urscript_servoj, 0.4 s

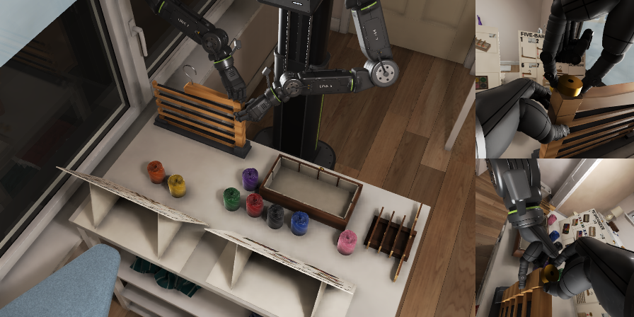R joints 90 38 -115 121 50 -36 43, 416 -20 274, 0 1 -100, 50 87 1, 11, tips 9 23 105, 14 56 105, 5 38 58, -8 35 53, -18 33 48. L joints 15 35 -56 115 12 -36 87, 418 -17 209, 0 -77 -64, -100 0 0, 23, tips 13 -19 105, 20 -54 106, 6 -55 105, -9 -36 47, -18 -35 43. Torso joints 939. Base. Camera 1435 551 1463, -53 -30 -79, -46 89 -4
servoj([1.5643, 0.6606, -2.0137, 2.1117, 0.8667, -0.6338, 0.7420]) # right
rq_move(221) # right
set_thumb([0.009, 0.023, 0.105]) # right
set_index([0.014, 0.056, 0.105]) # right
set_middle([0.005, 0.038, 0.058]) # right
set_ring([-0.008, 0.035, 0.053]) # right
set_little([-0.018, 0.033, 0.048]) # right
servoj([0.2610, 0.6139, -0.9755, 2.0010, 0.2050, -0.6248, 1.5148]) # left
rq_move(182) # left
set_thumb([0.013, -0.019, 0.105]) # left
set_index([0.020, -0.054, 0.106]) # left
set_middle([0.006, -0.055, 0.105]) # left
set_ring([-0.009, -0.036, 0.047]) # left
set_little([-0.018, -0.035, 0.043]) # left
set_torso([0.939])
set_base([0.000, 0.000, 0.0000])

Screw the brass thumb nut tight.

servoj([1.5643, 0.6602, -2.0127, 2.1136, 0.8656, -0.6368, 0.7451]) # right
rq_move(198) # right
set_thumb([0.008, 0.020, 0.105]) # right
set_index([0.016, 0.061, 0.105]) # right
set_middle([0.005, 0.038, 0.057]) # right
set_little([-0.018, 0.034, 0.048]) # right
servoj([0.2625, 0.6134, -0.9758, 2.0001, 0.2062, -0.6250, 1.5146]) # left
rq_move(229) # left
set_thumb([0.015, -0.039, 0.099]) # left
set_index([0.019, -0.045, 0.103]) # left
set_middle([0.005, -0.049, 0.103]) # left
set_little([-0.018, -0.035, 0.042]) # left
set_base([0.000, 0.000, 0.0001])
